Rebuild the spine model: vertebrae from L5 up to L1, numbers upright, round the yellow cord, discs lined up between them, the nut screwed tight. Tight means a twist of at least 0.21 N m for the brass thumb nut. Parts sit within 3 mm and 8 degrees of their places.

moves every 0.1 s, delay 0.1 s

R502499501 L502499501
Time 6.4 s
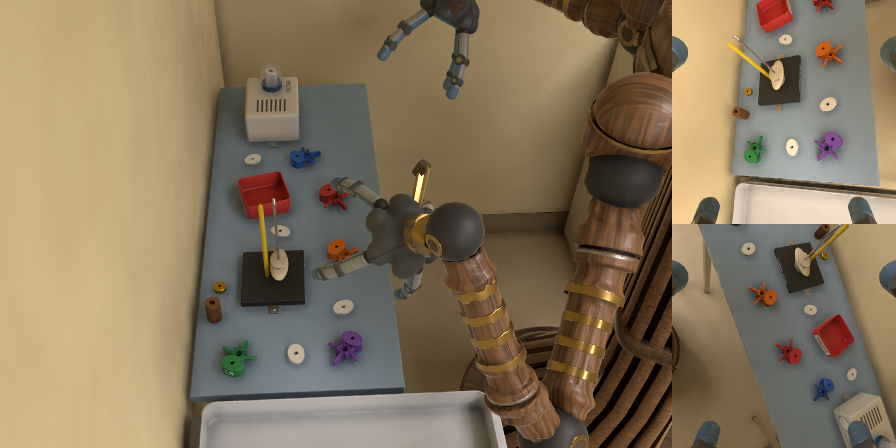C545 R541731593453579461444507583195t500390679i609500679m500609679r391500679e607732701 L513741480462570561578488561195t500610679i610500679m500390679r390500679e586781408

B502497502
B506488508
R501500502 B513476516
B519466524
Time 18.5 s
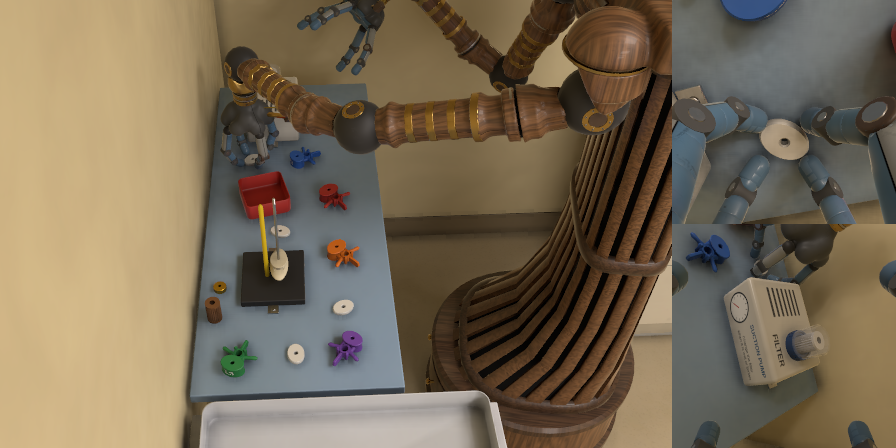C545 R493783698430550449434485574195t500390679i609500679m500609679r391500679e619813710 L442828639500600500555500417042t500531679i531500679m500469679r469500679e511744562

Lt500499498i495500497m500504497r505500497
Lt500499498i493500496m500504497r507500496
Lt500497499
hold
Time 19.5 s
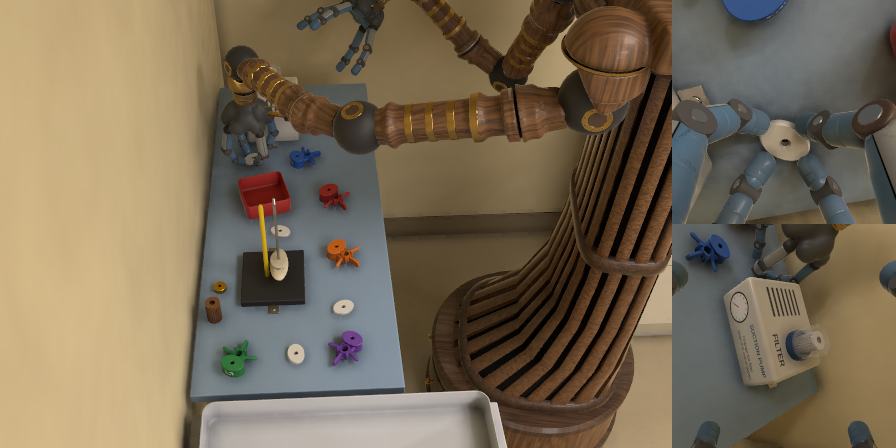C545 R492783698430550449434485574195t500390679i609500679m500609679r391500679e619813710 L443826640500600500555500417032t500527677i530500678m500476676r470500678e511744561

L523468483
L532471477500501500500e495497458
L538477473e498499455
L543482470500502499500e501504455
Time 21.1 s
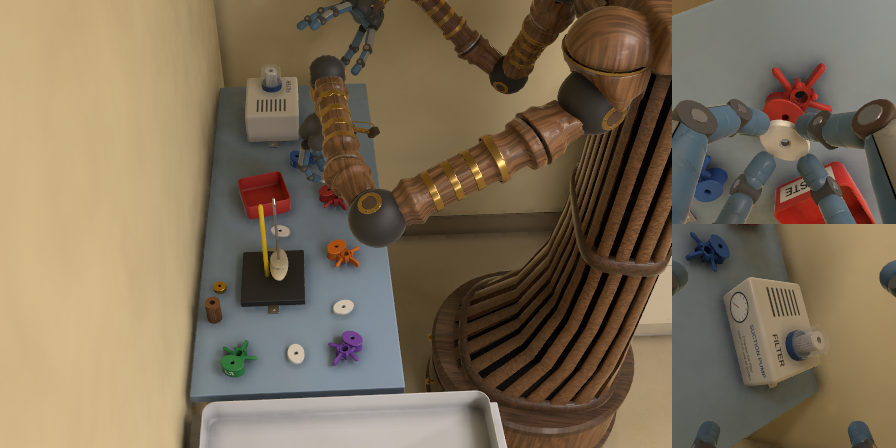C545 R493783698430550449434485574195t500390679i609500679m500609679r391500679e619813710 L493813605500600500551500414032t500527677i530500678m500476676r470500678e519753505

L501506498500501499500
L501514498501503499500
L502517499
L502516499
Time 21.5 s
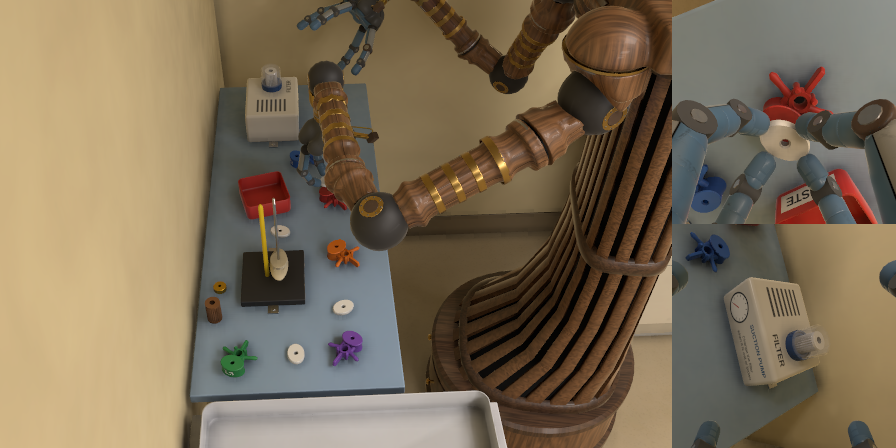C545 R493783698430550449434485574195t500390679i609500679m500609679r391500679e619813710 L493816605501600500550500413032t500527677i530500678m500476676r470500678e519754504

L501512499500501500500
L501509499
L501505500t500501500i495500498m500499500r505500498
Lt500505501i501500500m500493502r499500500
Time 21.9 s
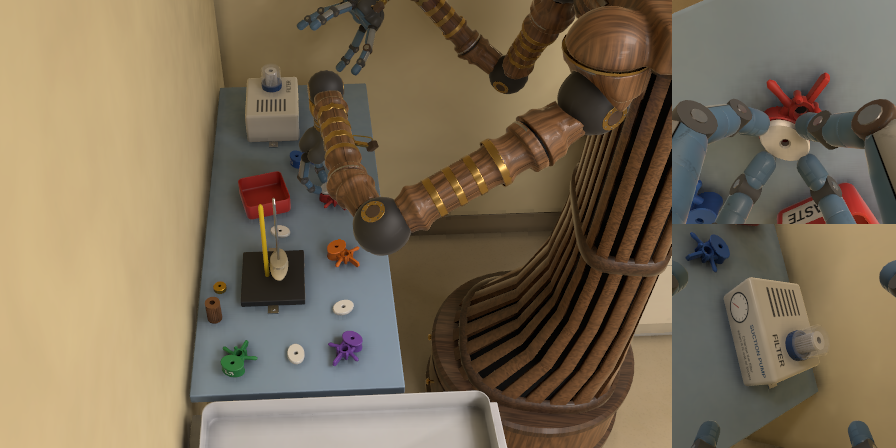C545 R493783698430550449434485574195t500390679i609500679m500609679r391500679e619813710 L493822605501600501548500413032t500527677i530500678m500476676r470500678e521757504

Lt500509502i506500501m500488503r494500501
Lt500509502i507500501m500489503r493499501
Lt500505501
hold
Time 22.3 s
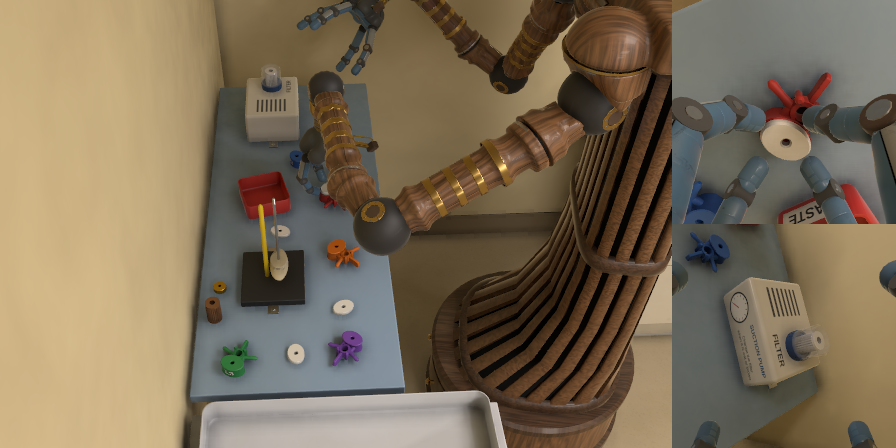C545 R493783698430550449434485574195t500390679i609500679m500609679r391500679e619813710 L493822605501600501548500413051t500536679i536500679m500465679r464500678e521758504

hold
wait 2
L501499499e497494499
Le493483498
Le490475498
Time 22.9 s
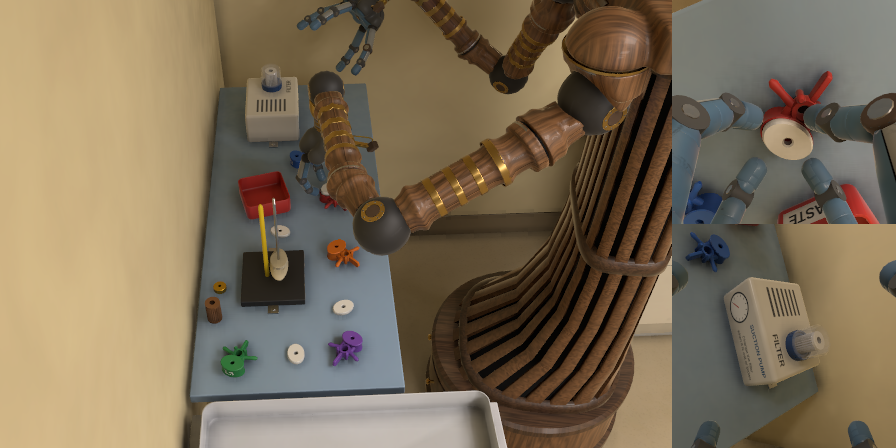C545 R493783698430550449434485574195t500390679i609500679m500609679r391500679e619813710 L493822605501600501548500413053t500537679i537500679m500463679r463500679e520757504

Le490471498
Le490470499
Le491471500
Le492472501
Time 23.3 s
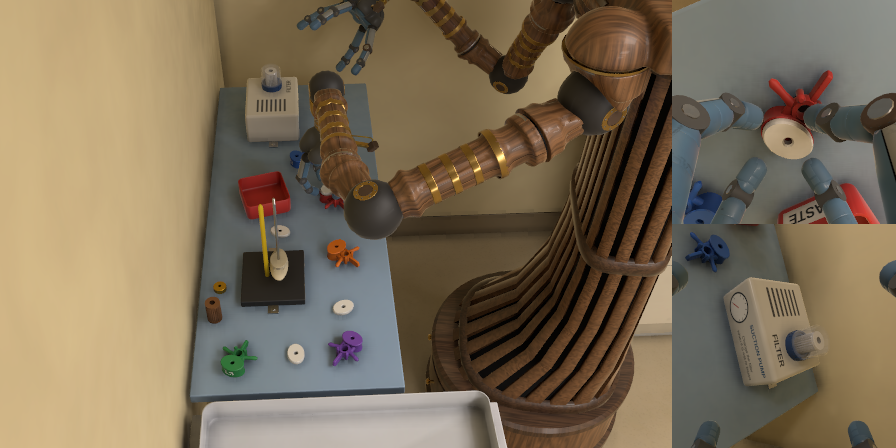C545 R493783698430550449434484574195t500390679i609500679m500609679r391500679e619813710 L493822605501600500549500413054t500537679i537500679m500463679r463500679e516744503

Le492470503
Le493471503
Le494473504
Le494471506
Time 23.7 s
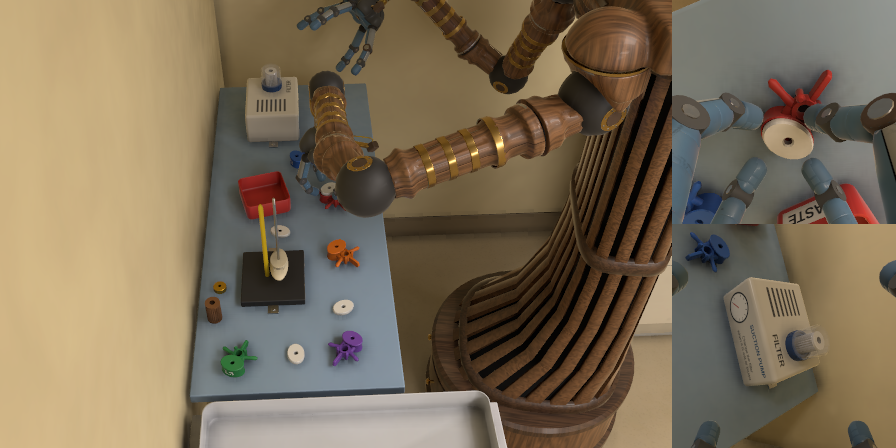C545 R493783698430550449434485574195t500390679i609500679m500609679r391500679e619813710 L493822605501600501549500413054t500537679i537500679m500463679r463500679e512731504

Le494470509
Le496477507
hold
hold
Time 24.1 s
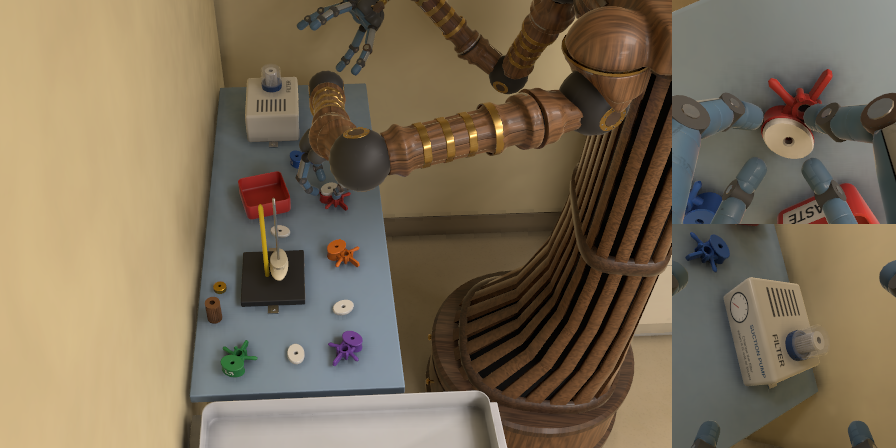C545 R493783698430550449434485574195t500390679i609500679m500609679r391500679e619813710 L493822605501600500549500413054t500537679i537500679m500463679r463500679e510718507

hold
L500487498500499500500
L497476496500497501500t500498500i497500500m500502500r502500500e500484498
L489475489498490503500t500498499i496500499m500504499r503500499
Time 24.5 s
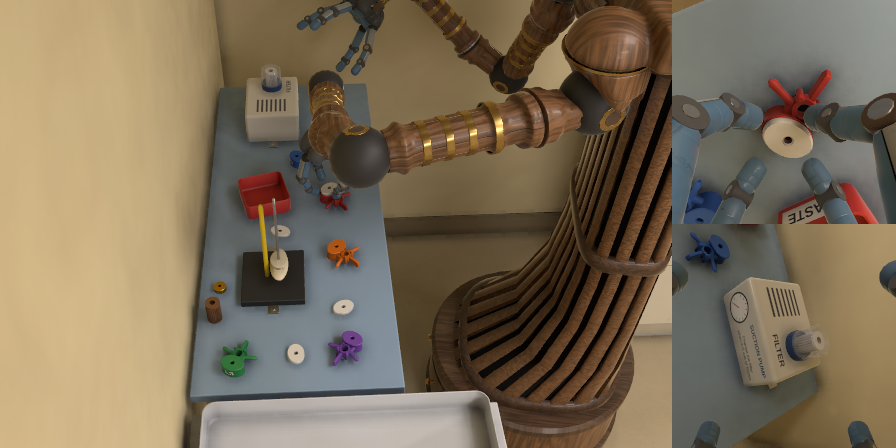C545 R493783698430550449434485574195t500390679i609500679m500609679r391500679e619813709 L493820605501600501549500413054t500537679i537500679m500463679r463500679e510717507

L481481481496481505500t500495498i493500497m500507497r507500497
L475486477496477507500t500496500i496500500m500503500r504500500
L473488476496477508500t500499500i498500500m500501500r501500500
L474489475496476508500t500498499i495500498m500505498r504500499e502486496
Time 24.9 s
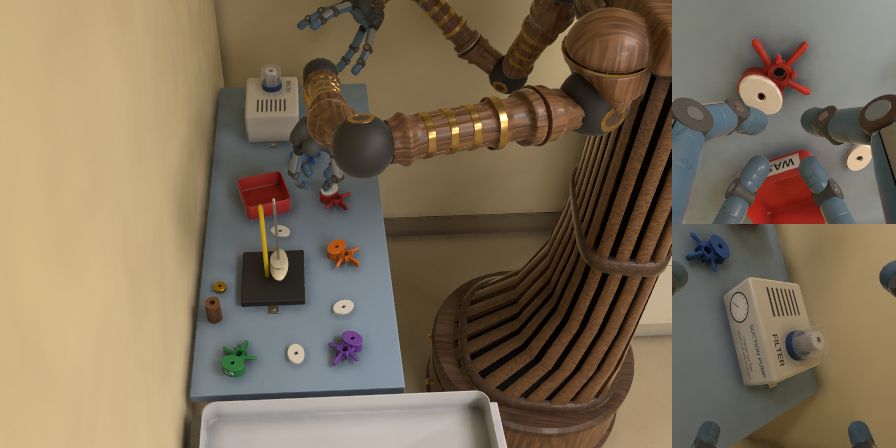C545 R493783698430550449434485574195t500390679i609500679m500609679r391500679e619814710 L485811598494600496569501428044t500532678i532500677m500469677r468500677e511709504

L474489476497476508500t500498501i498500501m500503501r502500501
L473490476498476509500i498500501
L472492474498476511500t500498502i499500502m500501502r502500502
L470495472498474512500t500495500i496500500m500504500r504500500e501495498
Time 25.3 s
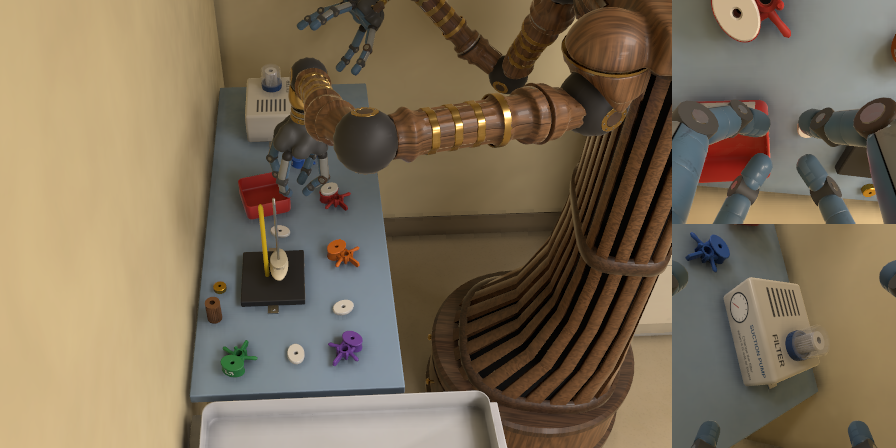C545 R493783698430550449434485574195t500390679i609500679m500609679r391500679e619813710 L472807587485598487590508458040t500530679i530500678m500471679r469500678e512704501

L469499472499473513500t500494500i495500500m500505500r505500500e500498500
L468503471500473515500t500494500i495500500m500505500r505500500e500504499
L467506470501472516500t500495500i495500500m500505500r505500500e500510498
L468507470502472516500t500495500i495500500m500505500r505500500e500511498
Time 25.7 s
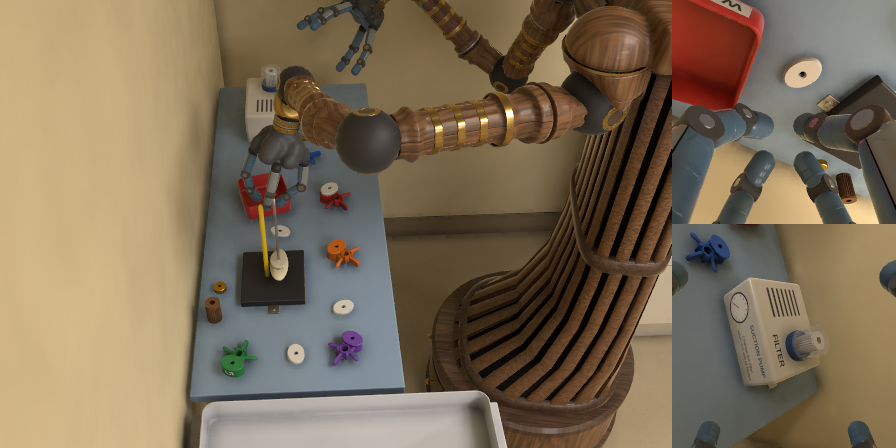C545 R493783698430550449434484574195t500390679i609500679m500609679r391500679e619813709 L459806576475595479597523492031t500525679i526500679m500474679r473500679e513704499

L468507470503473517500t500494500i495500500m500506500r505500500e500512498
L467507470504474518500i495500500r505500500e501514496
L469508468505476517500t500497499i497500499m500504499r504500499e501518495
L475511465506480512500t500494497i492500496m500508496r508500496e504518489
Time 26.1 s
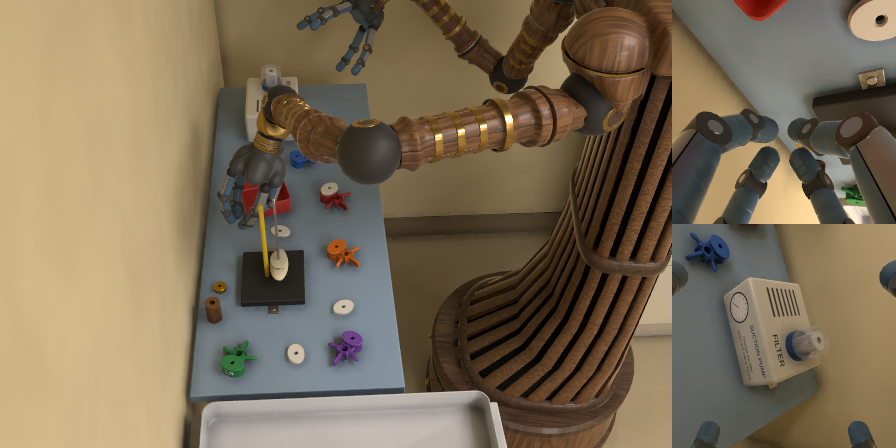C545 R493783698430550449434485574195t500390679i609500679m500609679r391500679e619813710 L442809561463587468580548537017t500518679i519500679m500481679r480500679e514708498

L482513462506485506500t500499499i499500499m500501499r501500499e507518484
L490514462505491500500t500498499i496500498m500504498r504500498e509514481
L496512463502495497500t500497499i495500498m500505498r505500498e507507486
L498509467495498497500
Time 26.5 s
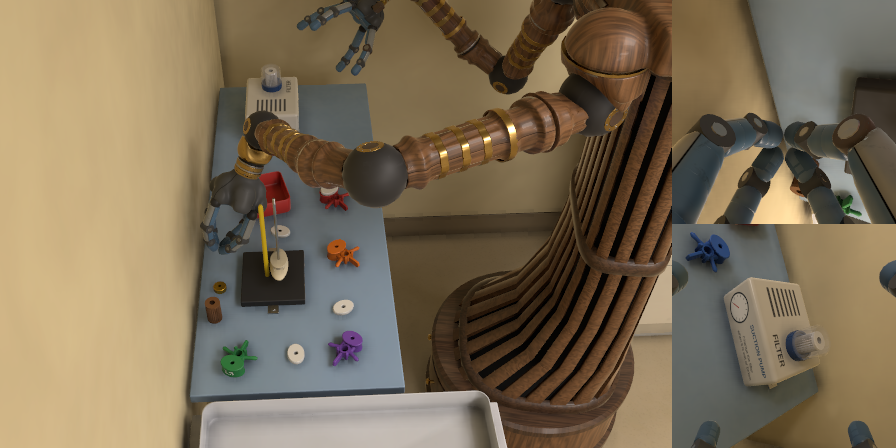C545 R493783698430550449434485574195t500390679i609500679m500609679r391500679e619814710 L433815545463586466563551559009t500515678i515500677m500485677r484500677e517715491

L498505472488499498500
L500504477485500498500t500504502i504500503m500496503r497500503
L500502482486500499500
L500500489492500500500
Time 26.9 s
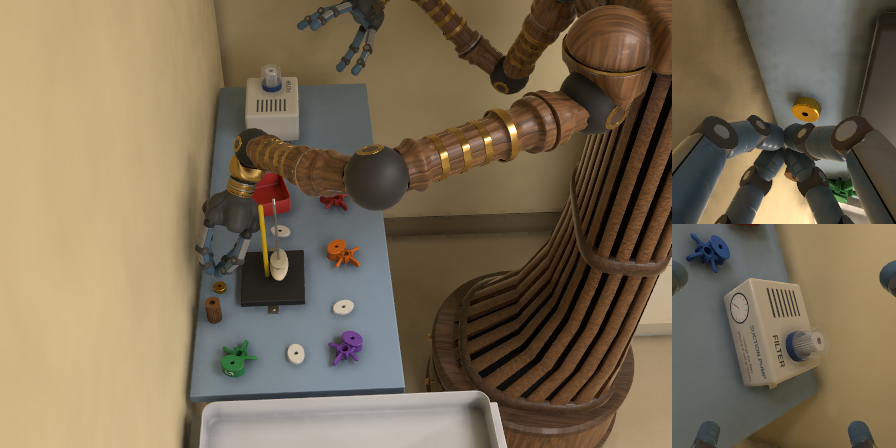C545 R493783698430550449434484574195t500390679i609500679m500609679r391500679e619813709 L432818531467582453564556553006t500513677i513500677m500487677r486500677e516715492

L501499497
L502499499m500499500
hold
hold
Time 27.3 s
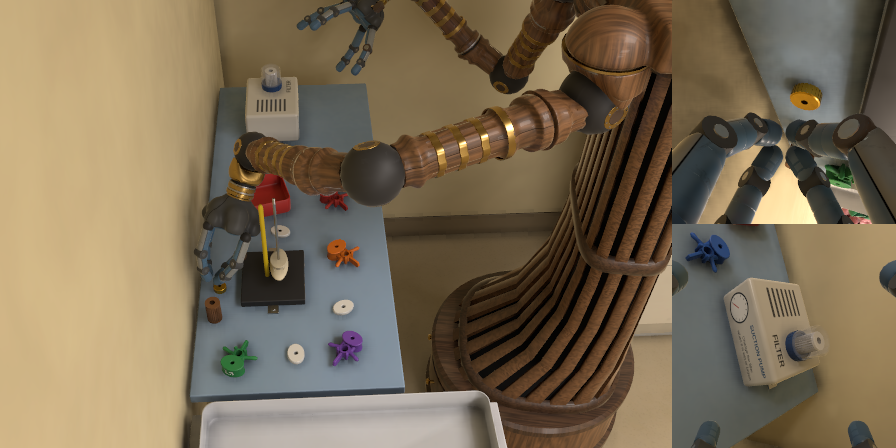C545 R493783698430550449434484574195t500390679i609500679m500609679r391500679e619813709 L432818528468579448564559549012t500516679i516500679m500484679r484500679e515715494

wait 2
L501500501
hold
L501499500
hold
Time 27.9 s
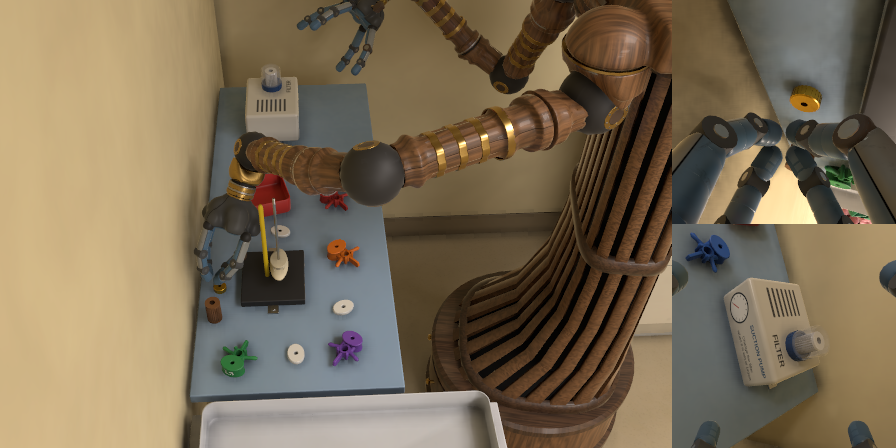C545 R493783698430550449434484574195t500390679i609500679m500609679r391500679e619813709 L432818528468579448564559549012t500516679i516500679m500484679r484500679e515716494

hold
L501507499500499500500e496505508
L500514500500499499500
L500513501
L500508503502500500500
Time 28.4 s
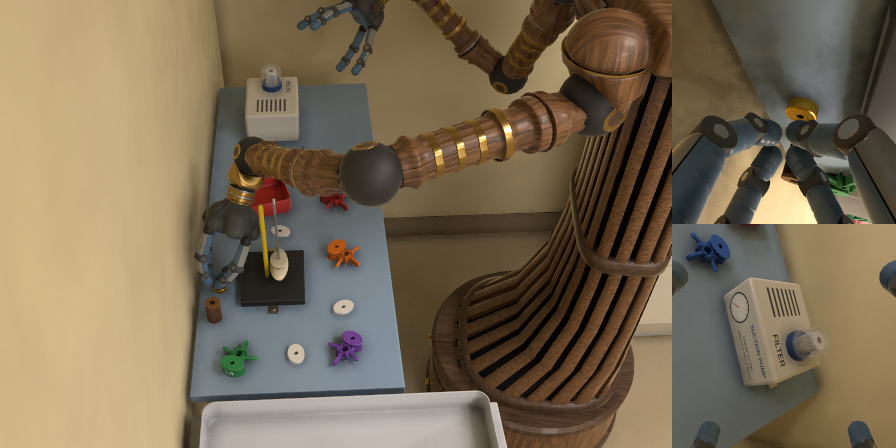C545 R493783698430550449434485574195t500390679i609500679m500609679r391500679e619814710 L432822528469579447564559550012t500516679i516500679m500484679r484500679e514717495

L502505509507500501500
L503501516511500502500
L503501519513500501500t500503502
L502501519513500501500t500504502e506505489
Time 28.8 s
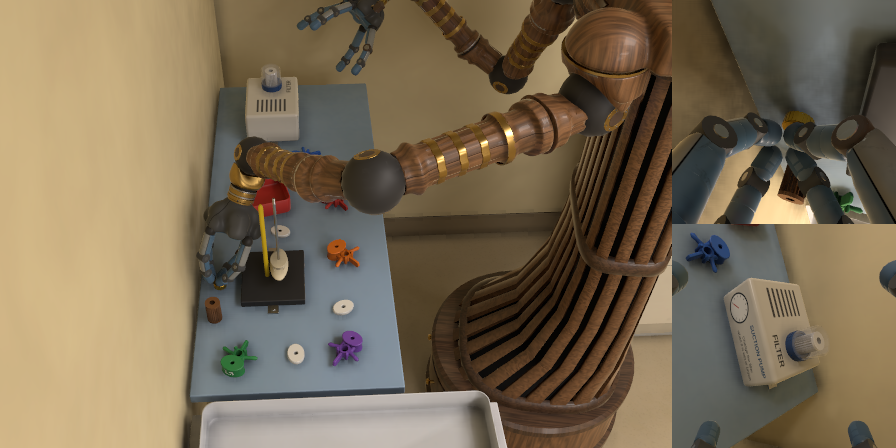C545 R493783698430550449434484574195t500390679i609500679m500609679r391500679e619813710 L432824534468584456563554556010t500513677i516500679m500484679r484500679e516720493

L502500520510501502500t500505502e502503496
L503500521505502502500t500506503e499503503
L504500521501503502500t500506503e496503509
L504501522498504503500t500506503e493503515
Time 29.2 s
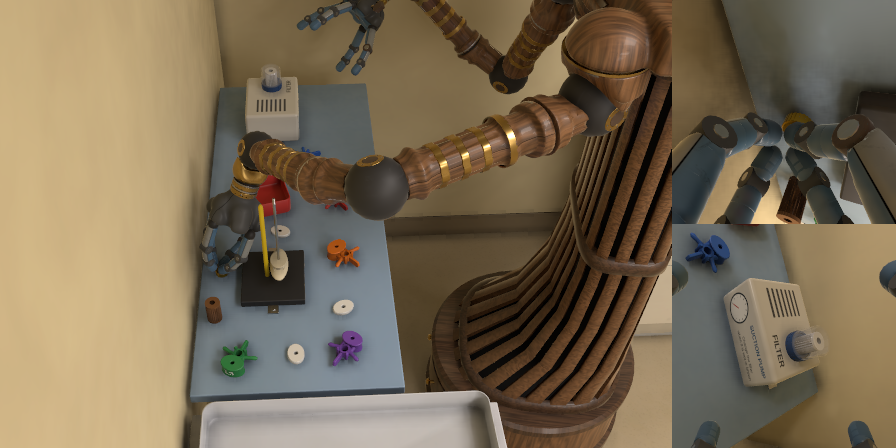C545 R493783698430550449434484574195t500390679i609500679m500609679r391500679e619813710 L432824543465587467563548561010t500514678i516500679m500484679r484500679e517721491

L503501522496504504500t500506503e492503518
L504501522496504504500t500507503e492504519
L505501521498504503500e494503515
L507501520499505502500t500507504e496503511
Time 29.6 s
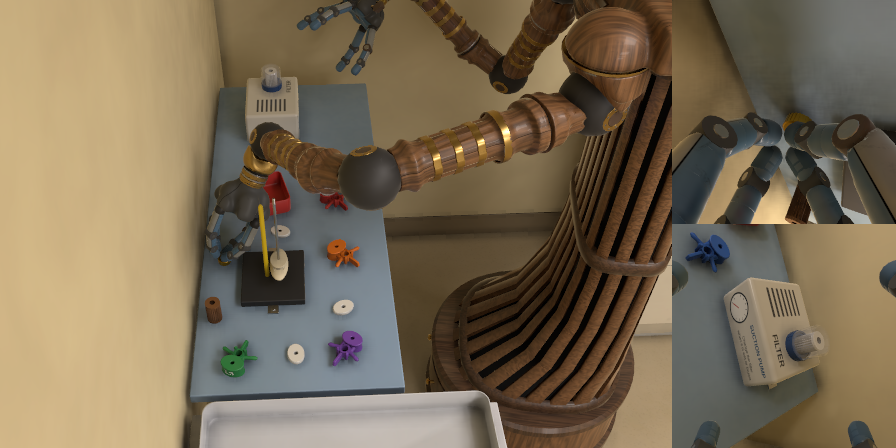C545 R493783698430550449434484574195t500390679i609500679m500609679r391500679e619813710 L433824552458584464563555555011t500514678i516500679m500484679r484500679e514721497

L509501519501505501500t500507504e498503506
L510501519502505501500t500508504e498501505
L510501520502505501500
L510501520502505501500
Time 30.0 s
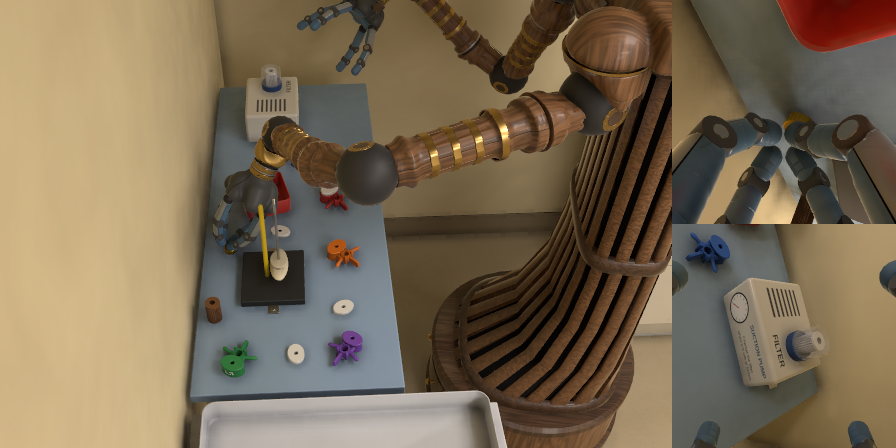C545 R493783698430550449434484574195t500390679i609500679m500609679r391500679e619813710 L436824561454583469566556551011t500515678i516500679m500484679r484500679e513721499

L509502519502505501500t500509504
L508500516502505501500
L508492510e499496502
L508485504501501501500e500491498
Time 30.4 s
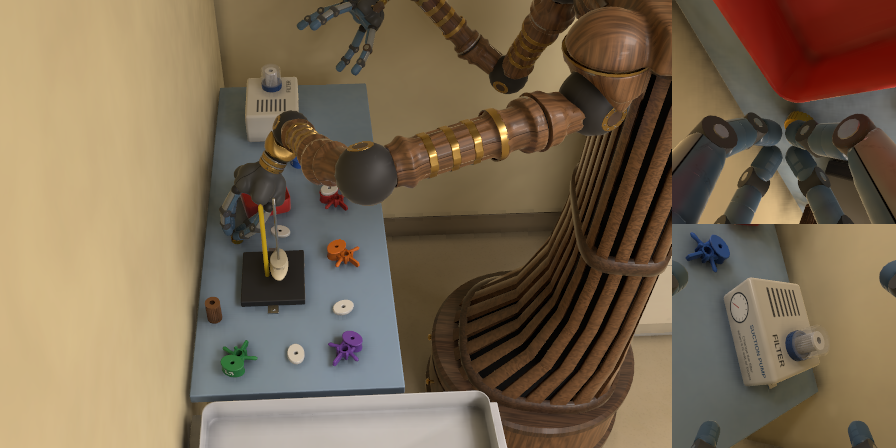C545 R493783698430550449434485574195t500390679i609500679m500609679r391500679e619813710 L439824568451583473568556547012t500516679i516500679m500484679r484500679e513721500

L519487502503498502500t500502501e503493491
L533493501505496503500t500495498e506500485
L539497502506495504500t500494497e507505484
L540500502507495504500t500495498e507511487
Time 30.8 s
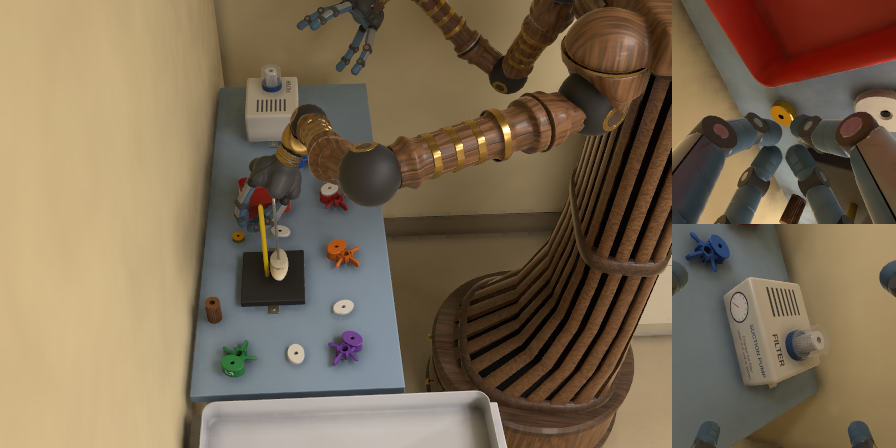C545 R493783698430550449434485574195t500390679i609500679m500609679r391500679e619813710 L450819570448582477565555553016t500520681i516500679m500484679r484500679e514719496

L534501502505496503500e506509488
L525501502504497502500t500499499
L513500501
L505499500
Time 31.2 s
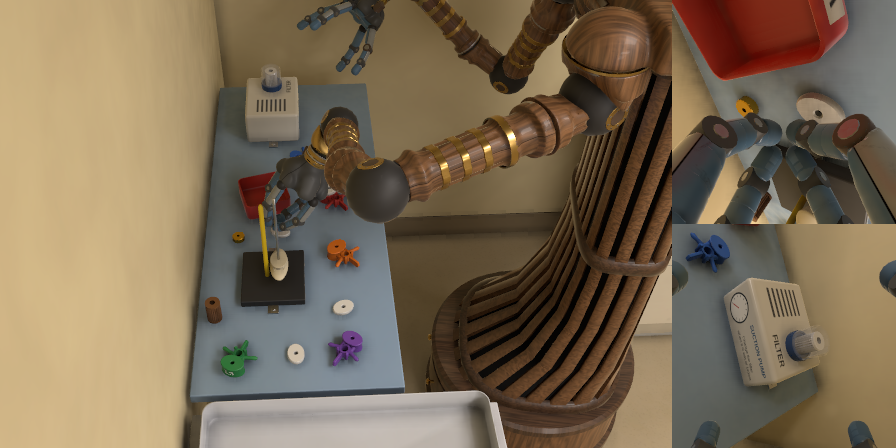C545 R493783698430550449434484574195t500390679i609500679m500609679r391500679e619813710 L462819571446582480559554560013t500516679i516500679m500484679r484500679e517722490

hold
hold
L500507499
L501514499
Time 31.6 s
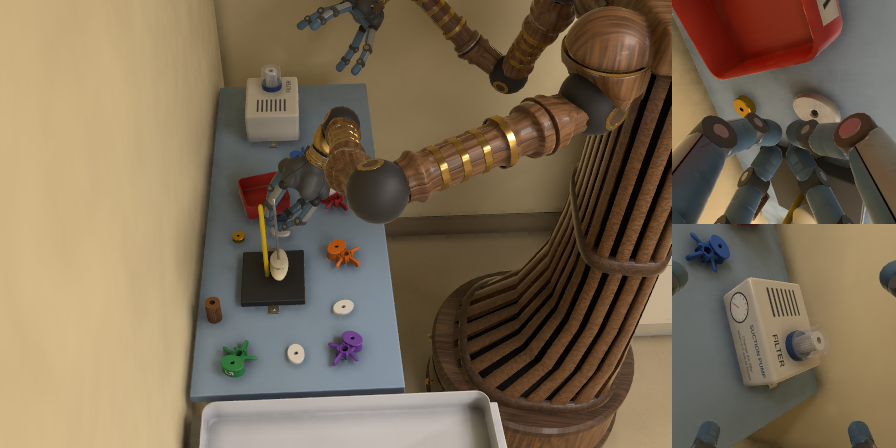C545 R493783698430550449434485574195t500390679i609500679m500609679r391500679e619813710 L463820571446582480559554560013t500516679i516500679m500484679r484500679e517723490

L502514499e499508504
L504510499
L510505497
L517502495
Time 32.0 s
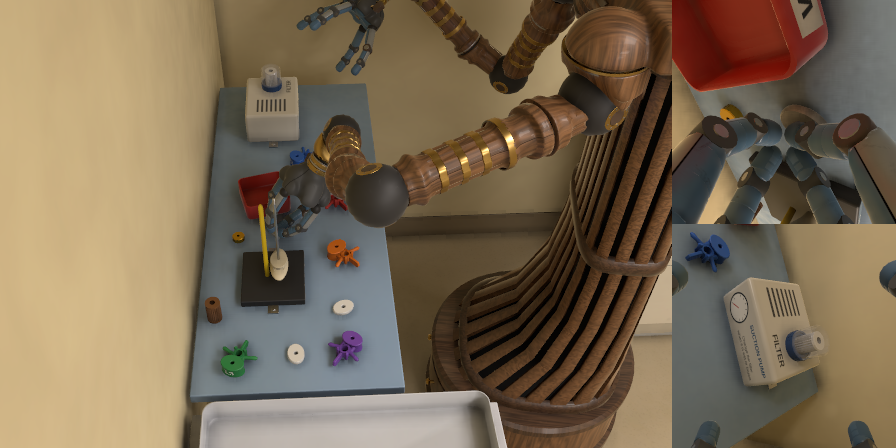C545 R493783698430550449434484574195t500390679i609500679m500609679r391500679e619813710 L463825571446582480559554560011t500515677i516500679m500484679r484500679e517726491

L520501494t500504503e503500493
L521501494
L520501494500500499500t500505503
L518501495t500506503
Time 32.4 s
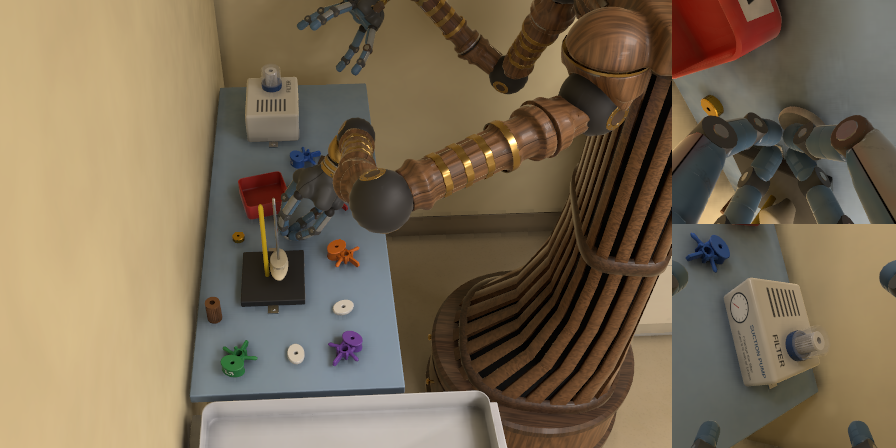C545 R493783698430550449434484574195t500390679i609500679m500609679r391500679e619813710 L472825569446582480559554560009t500513677i516500679m500484679r484500679e519726488

L512501496t500507504
L505501498t500508504
hold
Lt500509504
hold
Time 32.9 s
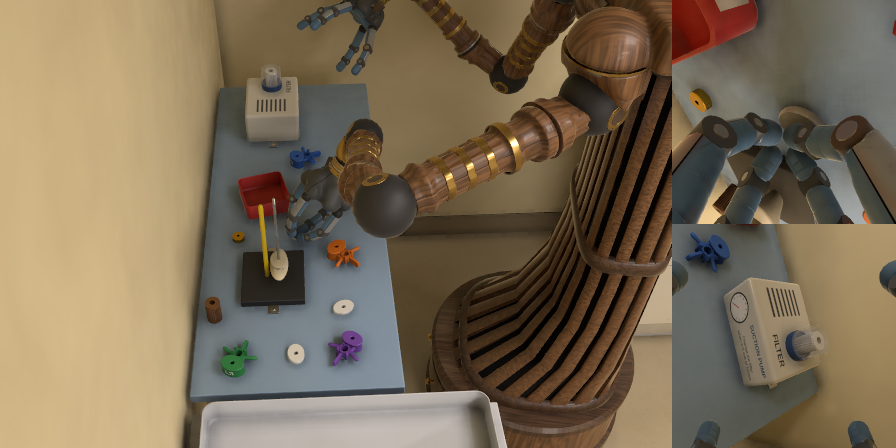C545 R493783698430550449434485574195t500390679i609500679m500609679r391500679e619813710 L476825568446582480559553560009t500513677i516500679m500484679r484500679e520727486

L501500499t500510505
L501492499t500511505e499493500
L502482501500501499500e499486498
L503474506502502494500e500480496
L506470511504504489500t500496498
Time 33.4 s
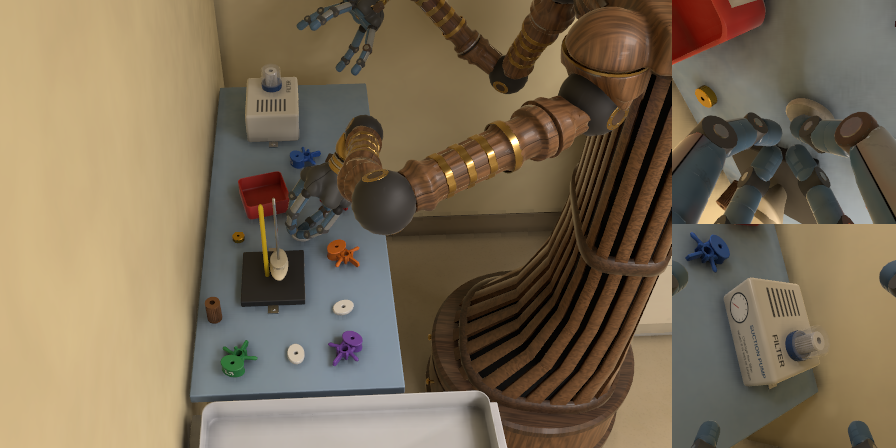C545 R492783698430550449434485574195t500390679i609500679m500609679r391500679e619813710 L476821568447582481560553560019t500523682i516500679m500484679r484500679e520724486

L507472515506505484500t500493497
L508478517507506482500
L507485517507505485500
L506492514505503490500e499497501
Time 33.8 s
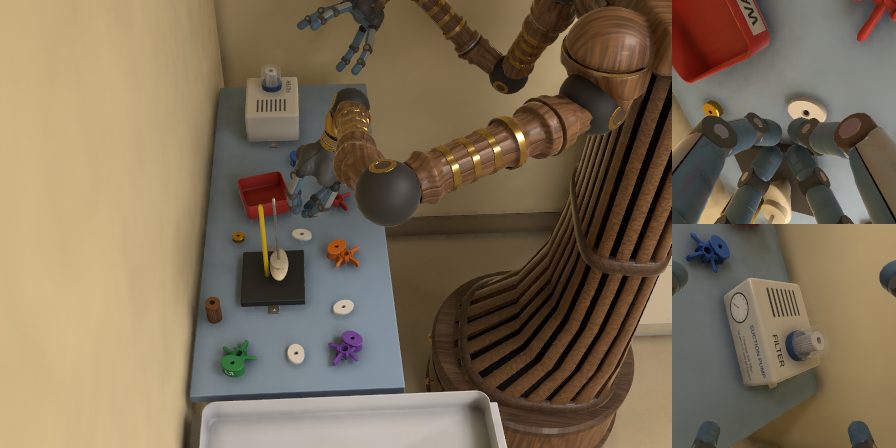C545 R493783698430550449434484574195t500390679i609500679m500609679r391500679e619813710 L479811574462592489572537559015t500518680i516500679m500484679r484500679e521716483

L504496508
L501498502501501499500
hold
hold
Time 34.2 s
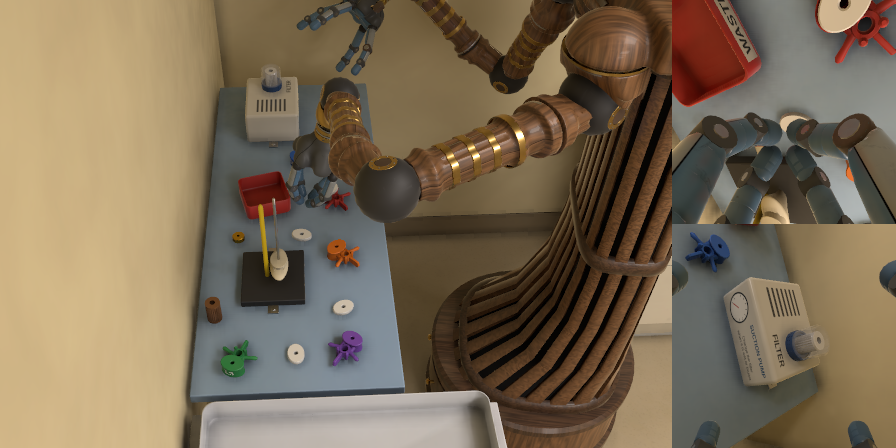C545 R493783698430550449434485574195t500390679i609500679m500609679r391500679e619813710 L481809579473596496578525557013t500517679i516500679m500484679r484500679e521715483

hold
hold
L501499499
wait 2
Li501500500m500499500r499500500
Lt500513505i516500506m500486505r480500507
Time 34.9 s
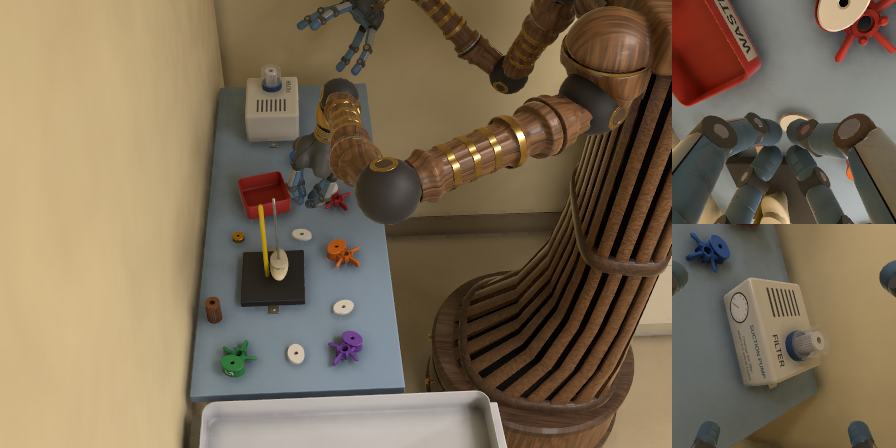C545 R493783698430550449434484574195t500390679i609500679m500609679r391500679e619813710 L481808579473596496578524557013t500517679i516500679m500484679r484500679e521715483

Lt500541509i563500510m500465509r445500509
Lt500566505i600500496m500433506r401500495
Lt500572495i604500475m500425496r400500479
Lt500548492i564500474m500442491r432500475
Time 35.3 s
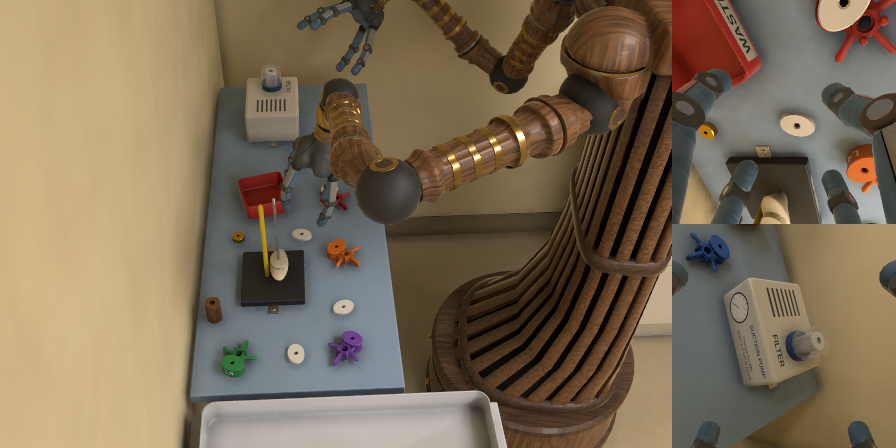C545 R493783698430550449434485574195t500390679i609500679m500609679r391500679e619813710 L481809579473596496578524557116t500571688i593500687m500435688r410500686e521715483

Lt500524494i530500482m500469492r469500482
Lt500510497i514500489m500487496r486500490
Li510500492r489500491
Lt500504498m500498499
